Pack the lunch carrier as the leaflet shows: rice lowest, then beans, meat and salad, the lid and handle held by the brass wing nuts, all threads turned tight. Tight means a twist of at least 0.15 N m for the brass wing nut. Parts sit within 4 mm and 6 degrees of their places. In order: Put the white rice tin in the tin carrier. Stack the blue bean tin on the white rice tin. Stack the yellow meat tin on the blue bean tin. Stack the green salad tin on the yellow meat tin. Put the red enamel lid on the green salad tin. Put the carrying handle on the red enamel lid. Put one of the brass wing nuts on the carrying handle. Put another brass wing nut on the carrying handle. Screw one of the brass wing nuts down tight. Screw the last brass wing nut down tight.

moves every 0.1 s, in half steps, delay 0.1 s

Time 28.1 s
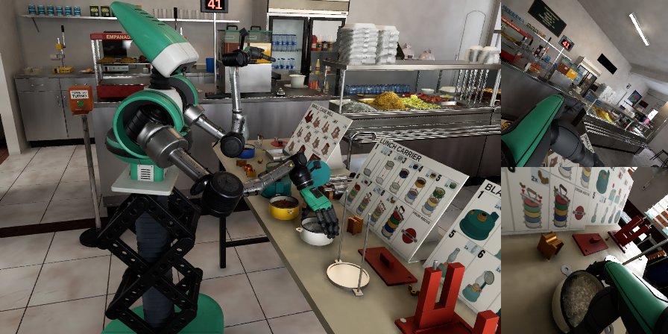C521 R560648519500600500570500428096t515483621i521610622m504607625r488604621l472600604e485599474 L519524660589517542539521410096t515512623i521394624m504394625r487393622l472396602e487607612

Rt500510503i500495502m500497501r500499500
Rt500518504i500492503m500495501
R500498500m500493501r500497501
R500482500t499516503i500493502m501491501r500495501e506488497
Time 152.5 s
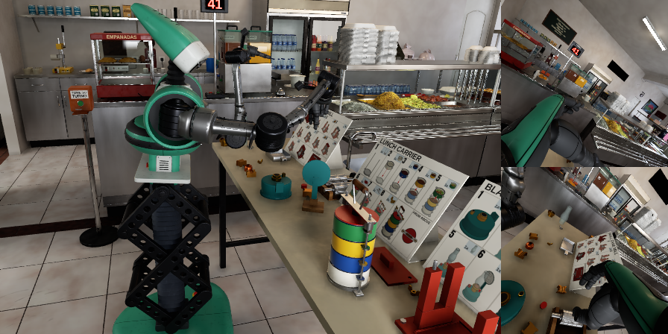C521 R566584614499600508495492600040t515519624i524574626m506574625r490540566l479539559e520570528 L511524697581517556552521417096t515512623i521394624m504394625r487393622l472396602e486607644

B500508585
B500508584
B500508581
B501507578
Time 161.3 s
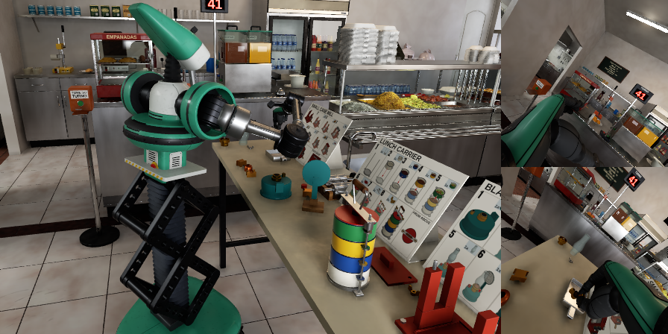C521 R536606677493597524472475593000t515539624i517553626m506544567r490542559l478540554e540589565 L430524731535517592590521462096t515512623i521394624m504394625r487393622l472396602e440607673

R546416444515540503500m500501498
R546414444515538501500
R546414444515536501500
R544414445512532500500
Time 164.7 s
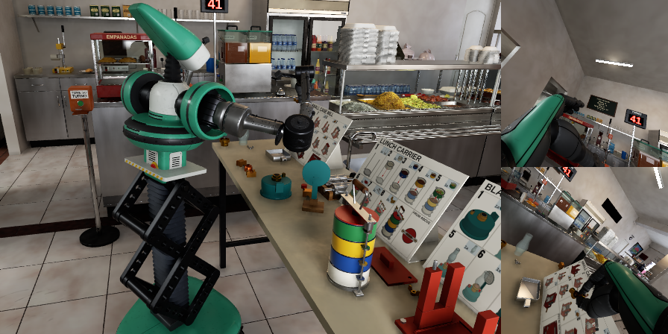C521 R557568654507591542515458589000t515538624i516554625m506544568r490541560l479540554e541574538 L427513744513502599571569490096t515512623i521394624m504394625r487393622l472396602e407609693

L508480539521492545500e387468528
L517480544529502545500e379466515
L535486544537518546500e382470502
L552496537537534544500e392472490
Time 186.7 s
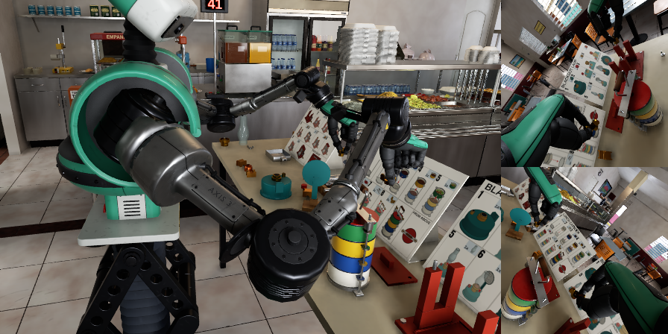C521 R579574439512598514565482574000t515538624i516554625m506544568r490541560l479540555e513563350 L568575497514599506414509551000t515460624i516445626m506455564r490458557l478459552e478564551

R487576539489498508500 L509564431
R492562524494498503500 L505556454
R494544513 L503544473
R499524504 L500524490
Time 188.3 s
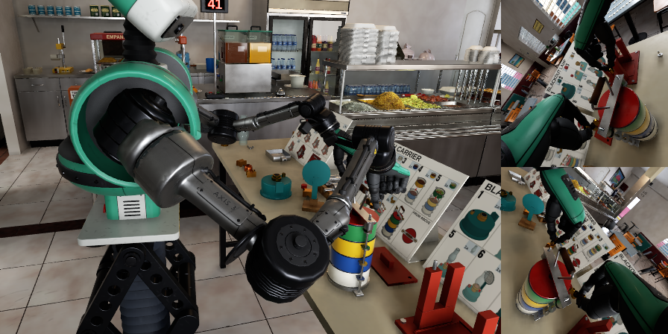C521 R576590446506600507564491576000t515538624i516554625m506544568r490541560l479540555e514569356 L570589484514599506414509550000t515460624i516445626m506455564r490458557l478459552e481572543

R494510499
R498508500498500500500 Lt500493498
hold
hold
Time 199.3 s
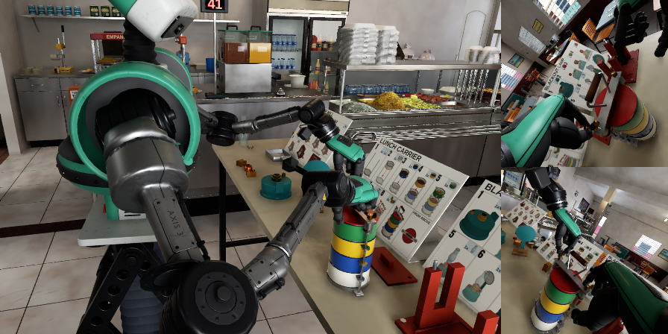C521 R559593441517590541570460559030t515516624i515578625m506544574r490540566l479539560e490572335 L570593484514599506414509550000t515460625i516446625m506455564r490458557l478459552e480573543

L500504502
hold
hold
hold
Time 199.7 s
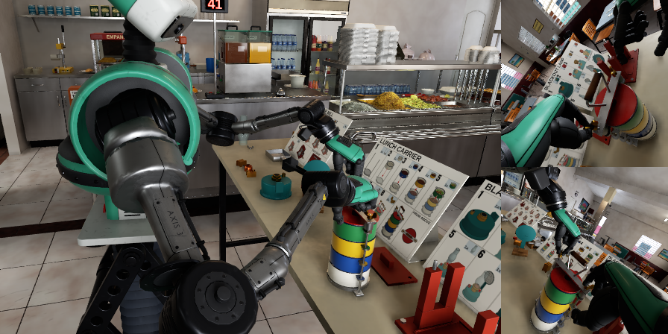C521 R559593441517590541570460559030t515516624i515578625m506544574r490540566l479539560e490572335 L570593484514599506414509550000t515460625i516446625m506455564r490458557l478459552e480573543

L500498500502500500500
L500494500506500497500
L500494498511500494500
L500496498515498491500
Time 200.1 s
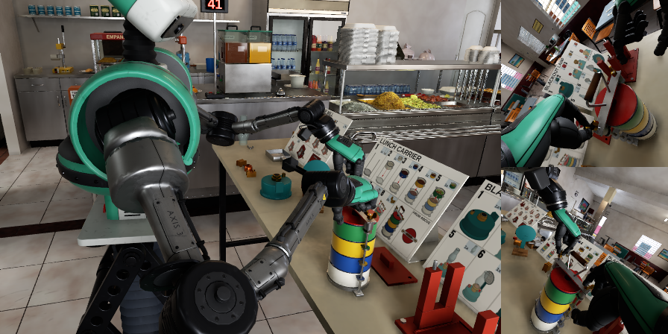C521 R559593441517590541570460559030t515516624i515578625m506544574r490540566l479539560e490572335 L570593484515599508414509550000t515460625i516446625m506455564r490458557l478459552e480573543

L500496498513498491500
L500498498511500492500
hold
hold
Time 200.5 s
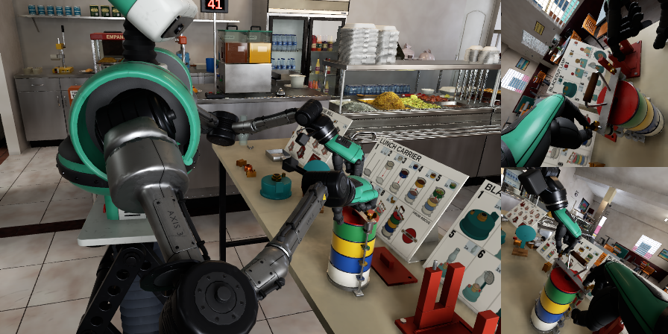C521 R559593441517590541570460559030t515516624i515578625m506544574r490540566l479539560e490572335 L570592484520597517414509550000t514460625i516446625m506455564r490458557l478459552e481573543

hold
L500498502496500503500
L500498502493500505500
L502498502487500507500
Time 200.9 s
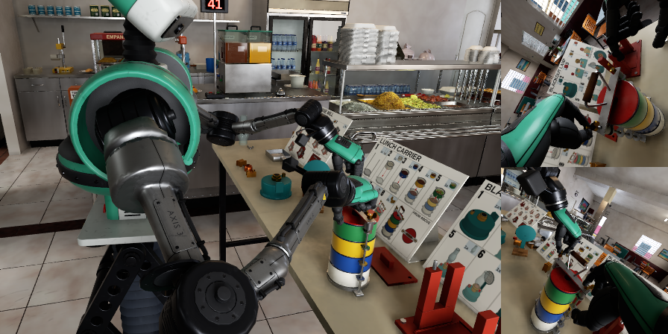C521 R559593441517590541570460559030t515516624i515578625m506544574r490540566l479539560e490572335 L571592484520597516414509550000t514460625i516446625m506455564r490458557l478459552e481573543

L502498502485500509500
L500500502487500507500
L500500502491502506500
hold
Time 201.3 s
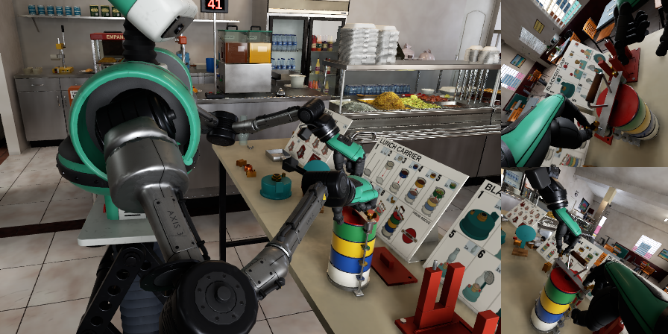C521 R559593441517590541570460559030t515516624i515578625m506544574r490540566l479539560e490572335 L571592484515599507414510550000t514460625i516446625m506455564r490458557l478459552e481573543

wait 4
L500500500
L502502500
Lt502492497i501507498
L502502498
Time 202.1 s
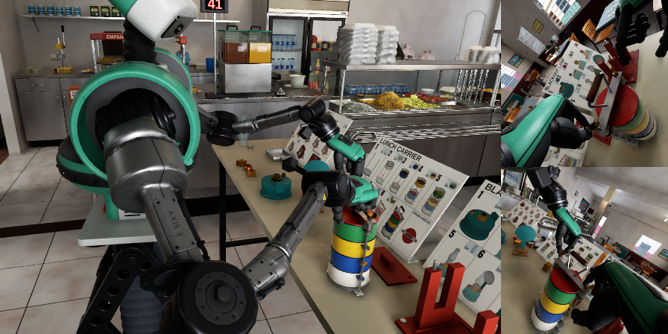C521 R559593441517590541570460559030t515516624i515578625m506544574r490540566l479539560e490572335 L571593484514599506414509550000t514460625i516446625m506455564r490458557l478459552e481573543

L500500498
L496500499
L496500501
L496500503
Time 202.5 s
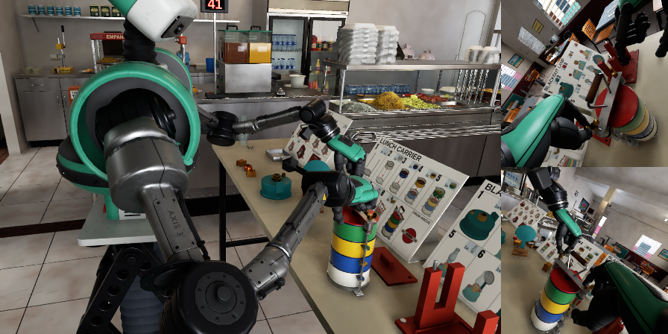C521 R559593441517590541570460559030t515516624i515578625m506544574r490540566l479539560e490572335 L571593484514599506414509550000t515460624i516445626m506455564r490458557l478459552e481573543

L500500502
L500502502
L502502502
L502502500
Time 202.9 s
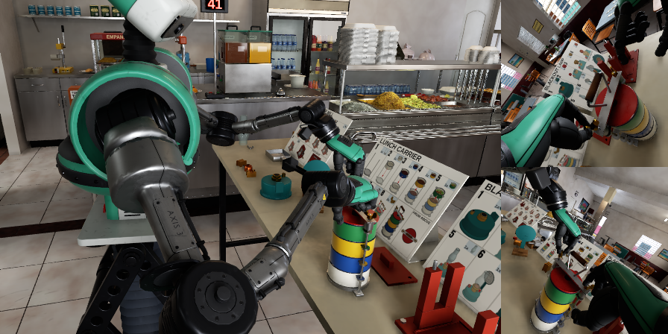C521 R559593441517590541570460559030t515516624i515578625m506544574r490540566l479539560e490572335 L571593484514599506414509550000t515460624i516445626m506455564r490458557l478459552e480573543

L502500498
L501500496
L500500498
L498500498
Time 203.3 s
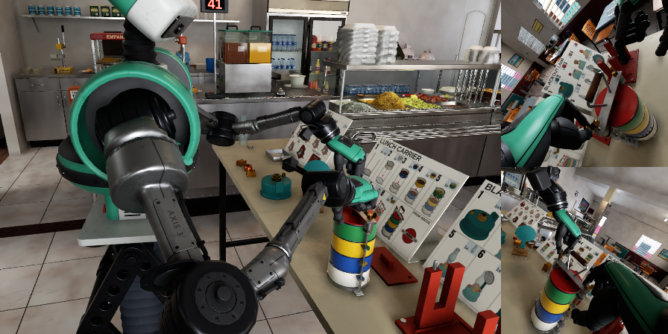C521 R559593441517590541570460559030t515516624i515578625m506544574r490540566l479539560e490572335 L571593484514599506414509550000t515460624i516445626m506455564r490458557l478459552e481573543

L496500501
L496500503
L498500502
L500502502
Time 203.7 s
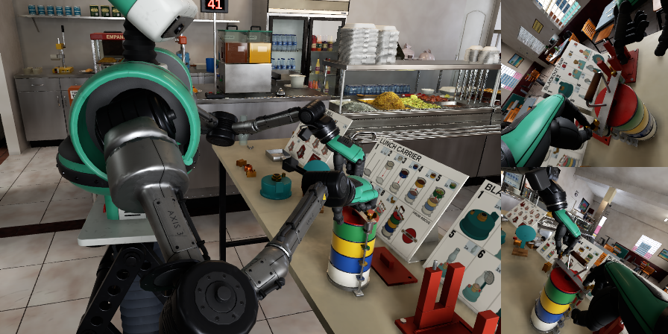C521 R559593441517590541570460559030t515516624i515578625m506544574r490540566l479539560e490572335 L571593484514599506414509550000t515460624i516445626m506455564r490458557l478459552e480573543

L502502500
L504500499
L502500498
L500500498
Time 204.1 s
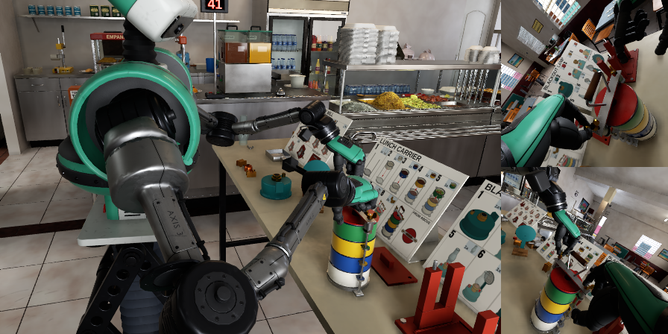C521 R559593441517590541570460559030t515516624i515578625m506544574r490540566l479539560e490572335 L571594484514599506414509550000t515460624i516445626m506455564r490458557l478459552e480574543

hold
L498502498
hold
L500502500
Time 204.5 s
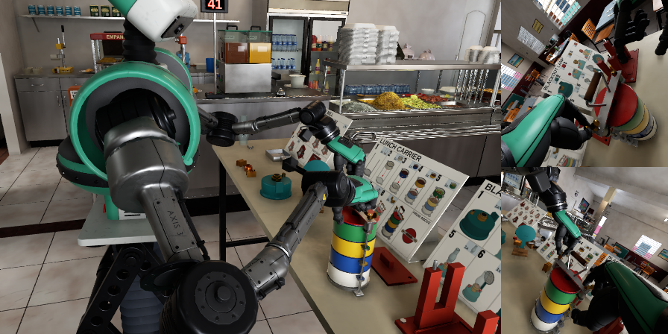C521 R559593441517590541570460559030t515516624i515578625m506544574r490540566l479539560e490572335 L571594484514599506414509550000t515460624i516445626m506455564r490458557l478459552e480574543

hold
L500500500
hold
hold
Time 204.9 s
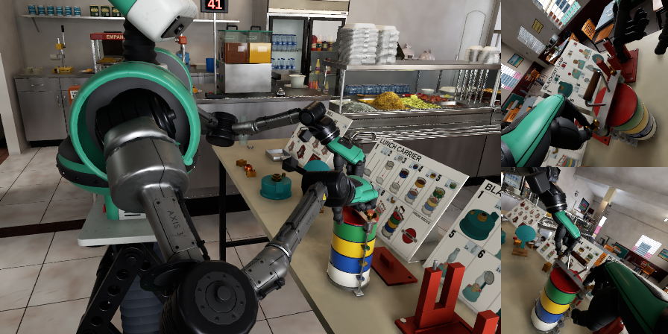C521 R559593441517590541570460559030t515516624i515578625m506544574r490540566l479539560e490572335 L571594484514599506414509550000t515460624i516445626m506455564r490458557l478459552e480574543

L500504500
L500506500t501495499i501506498
Lt500498499i500502499
Lt500500499i500499500
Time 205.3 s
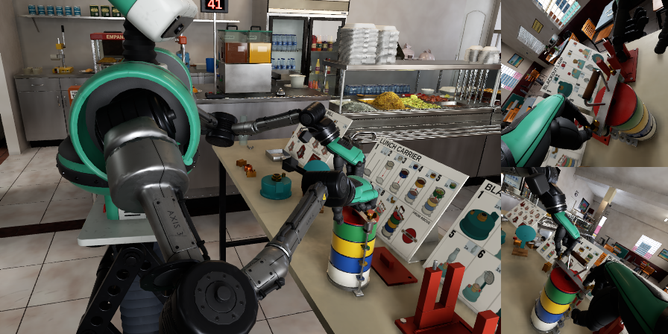C521 R559593441517590541570460559030t515516624i515578625m506544574r490540566l479539560e490572335 L571595484514599506414509550000t515460624i516445626m506455564r490458557l478459552e480574543

Lt500501500i500498500
Lt501502500i500498500
Li500497500
L500500500t500505500i499494500m500500502r500501501l500500501
Lt500510500i499490500m500501505r500500502
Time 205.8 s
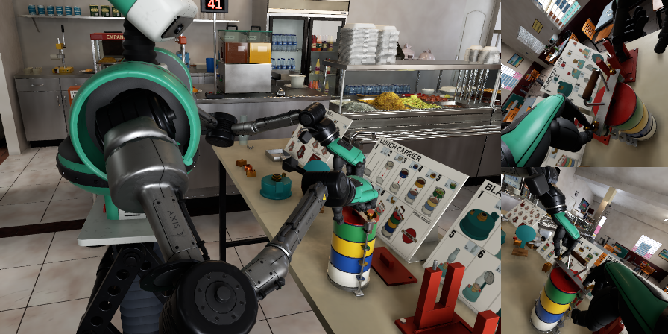C521 R559593441517590541570460559030t515516624i515578625m506544574r490540566l479539560e490572335 L571595484514599506414509550000t515463624i516443626m506455564r490458557l478459552e480574543

Lt500515500i499486500m500500504r501503504l501502506
Lt500517500i499484500m500501506r500501506
Lm500501504l500500503
Lt500507500m500501504r500499503l500500502
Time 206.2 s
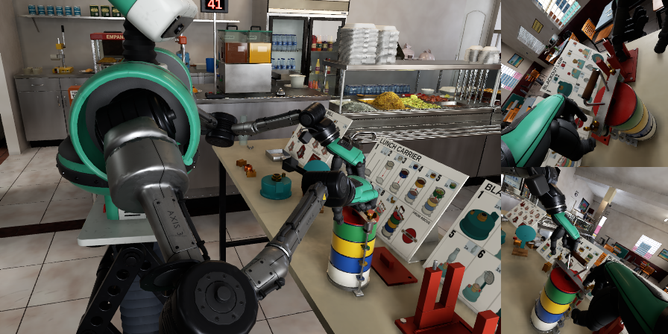C521 R559593441517590541570460559030t515516624i515578625m506544574r490540566l479539560e490572335 L571595484514599506414509550023t515479625i515426626m506456571r490460563l479461557e480574543

Lm500500503r500500502l500500502
Lr500500502
hold
Lr500500501
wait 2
R498502502 L500496500
R499510515502498498500 L500486500
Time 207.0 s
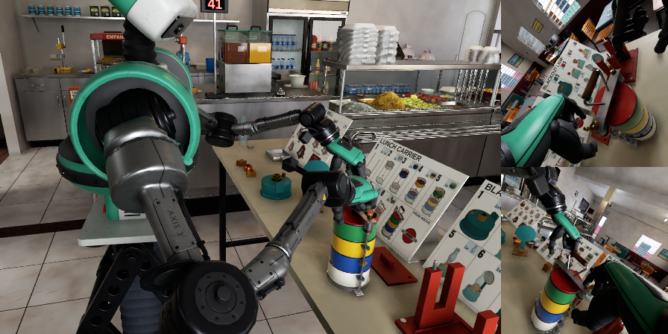C521 R559593441517590541570460559030t515516624i515578625m506544574r490540566l479539560e490572335 L571595484514599506414509550030t515484625i515423626m506456574r490460566l478461560e480574543

R496522531503496495500 L498474500498498498500
R495534546505494493500 L493474503489494498500
R494540552505494493500 L487482509477490496500
R494542554505494493500 L480494514462484495500
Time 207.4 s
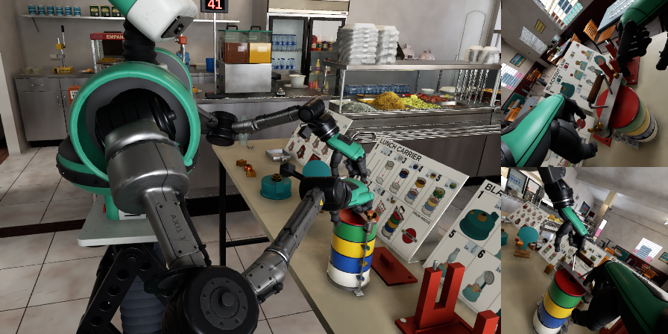C521 R558597446518588543568457560030t515516624i515578625m506544574r490540566l479539560e490577339 L571591484515599504413511548030t515484625i515423626m506456574r490460566l478461560e480573544

R494540552505494493500 L475504517452480493500
R496532542505496493500 L476508515456482494500
R497526529503498495500 L482506512467486496500
R501524516 L491502504483492497500
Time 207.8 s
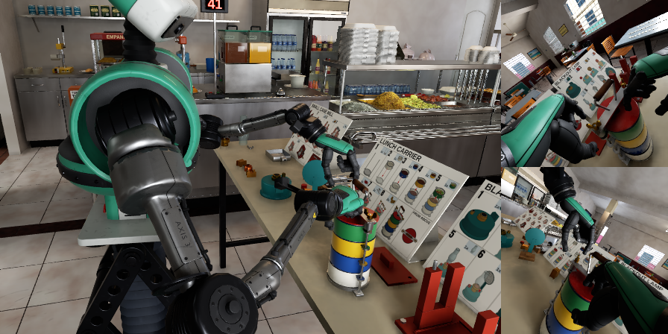C521 R557605457520586547563452561030t515516624i515578625m506544574r490540566l479539560e489584346 L566591486520595477409527532030t515484625i515423626m506456574r490460566l478461560e467578548

R502524510 L498502500494496499500
R503524506
R503526506
R503524504
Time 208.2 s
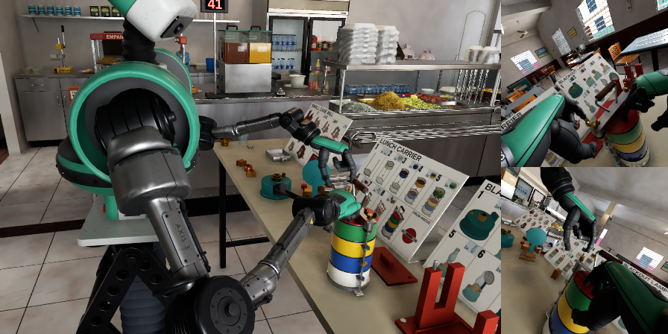C521 R557609459522585548562450560031t515516624i515580625m506544574r490540566l479539560e489587349 L565591486522593471409530526030t515484625i515423626m506456574r490460566l478461560e463579549

Ri501495500 L502502502
R504520501497500505500i501493500
Ri501491500
Ri501490500
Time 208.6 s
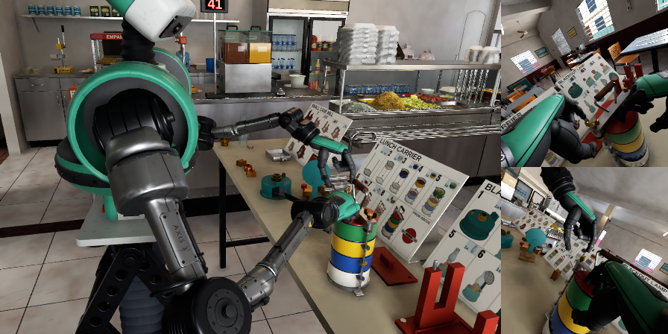C521 R557610460523584550561448560032t515516624i515583625m506544574r490540566l479539560e488587349 L565591486522593471409530527030t515484625i515423626m506456574r490460566l478461560e463579549

Ri501490500
Ri501489500
Ri501488500 L505502503
Ri501487500 L507502503
Ri501487500
Ri501486499
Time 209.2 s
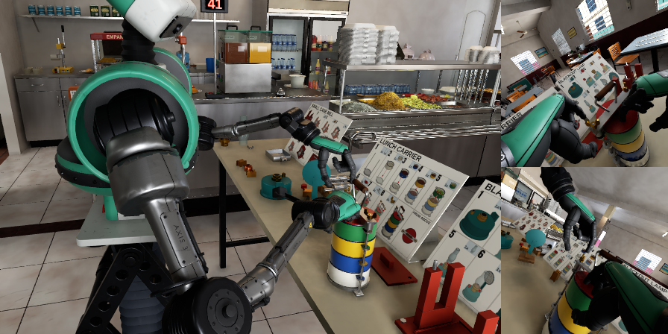C521 R557609460523583550561448559032t515516624i515582625m506544574r490540566l479539560e488587349 L565591486522593471409530527030t515484625i515423626m506456574r490460566l478461560e463579549

Ri501486499
Ri501485499
L496504503
Ri502484498 L483510507
L478516510
R500522500i502484498 L483520509
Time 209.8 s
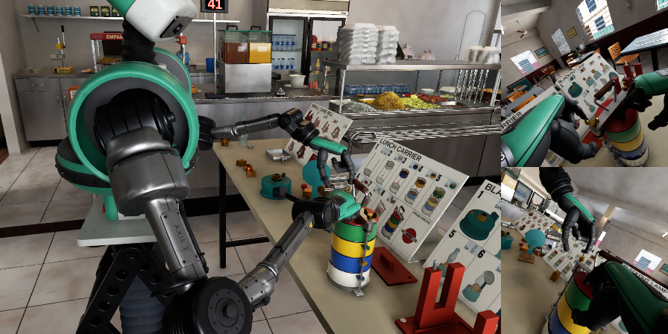C521 R557609460523583550561447559031t515516624i515580626m506544574r490540566l479539560e488587349 L564592487522593471409530527030t515484625i515423626m506456574r490460566l478461560e462579550

Ri501483498 L493522505
L498526502
L500522500
Ri502482498
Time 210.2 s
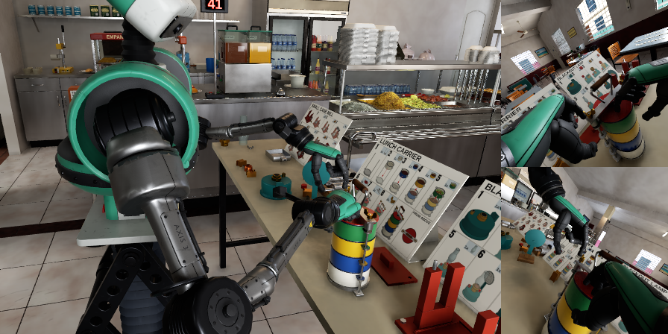C521 R558609460523583550561447559031t515516624i515580625m506544574r490540566l479539560e488588350 L561597488523593471409531527030t515484625i515423626m506456574r490460566l478461560e458579551

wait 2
Ri502481497
L504500501
R500520500 L513500502
R500516498i502481497 L518502501
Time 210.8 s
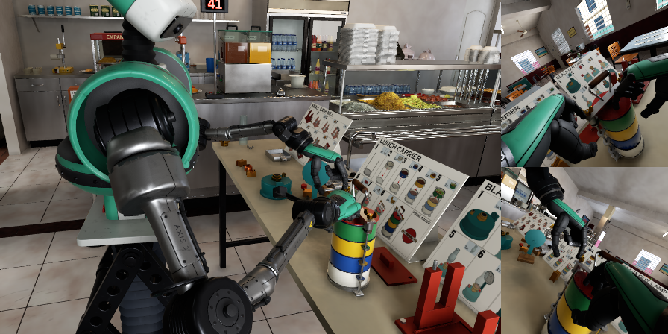C521 R558609460523583550561447559030t515516624i515579625m506544574r490540566l479539560e488588350 L561598488522593471409530527030t515484625i515423626m506456574r490460566l478461560e457580551

L524502495
Ri502481497 L522502490i500497500
L519500484
L515500481i500496500
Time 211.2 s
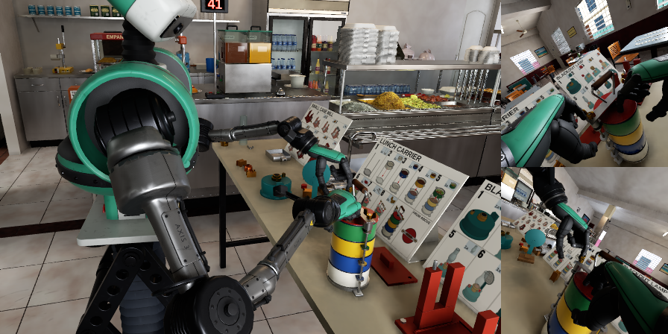C521 R558609460523584550561448560030t515516624i515578625m506544574r490540566l479539560e489587350 L565598487522593471408530527029t515484625i515425625m506456574r490460566l478461560e461581549

Ri501482497 L508500478
L502500477i500496500
L494500477
L486500482
